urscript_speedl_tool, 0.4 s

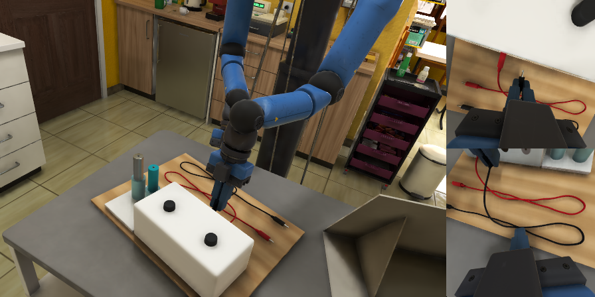R 72 569 725, -15 77 -62, -97 0 23, 0. L 67 527 554, -13 97 -21, -83 1 55, 10. Base. Camera 595, 8 55 83, 99 -15 0

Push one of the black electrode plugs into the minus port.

speedl(in_tool([0.000, 0.000, 0.000, 0.00, 0.00, 0.00]), a=5) # right
rq_move(254) # right
speedl(in_tool([0.017, 0.010, 0.023, -0.08, 0.02, 0.24]), a=5) # left
rq_move(255) # left
set_base([0.000, 0.000, 0.000])
